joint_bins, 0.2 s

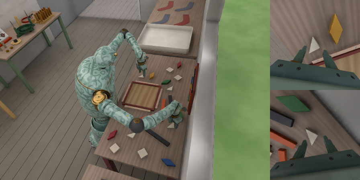R joints 106 46 -99 81 123 -100 30, 591 -307 55, -1 -1 -100, 58 -82 0, 56. L joints 128 63 -125 133 115 -87 124, 395 268 56, -1 0 -100, 54 -84 0, 56. Torso joints 220. Base. Camera 400 -1021 1242, -5 67 -74, 100 -3 -9

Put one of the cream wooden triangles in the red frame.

128 128 128 128 128 128 128 130 124 127 128 127 123 131 128 129 128 128 128 128
